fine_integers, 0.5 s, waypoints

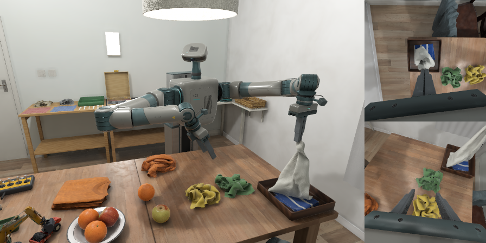R 453 -197 220, 4 50 -87, 100 -8 0, 70. L 701 123 313, 0 1 -100, -8 -100 -1, 2. Base. Camera 1229 -830 712, -81 50 -32, 53 85 0
45303,-19684,22006,-20085,-18607,-5407,7008,70065,12257,31256,-31333,1225,59,173,0,0,0

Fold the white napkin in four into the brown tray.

45305,-19661,22018,-20086,-18606,-5404,7008,70086,12305,34440,-31333,1220,56,0,-17,8,0
